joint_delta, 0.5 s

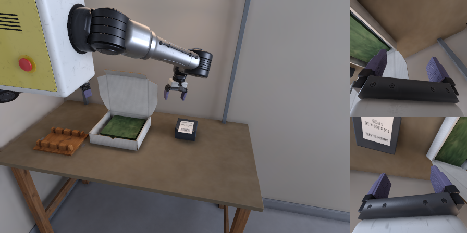R joints 59 45 -82 68 85 -70 -8, 561 -351 213, -8 15 -99, -47 86 17, 94. L joints 23 23 -42 106 21 -97 3, 475 146 236, 26 4 -97, 63 75 20, 94. Torso joints 576. Base. Camera -574 -512 792, 84 11 -53, 16 -99 5

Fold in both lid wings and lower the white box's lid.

R503477502465502498487500 L607450589220670502412500
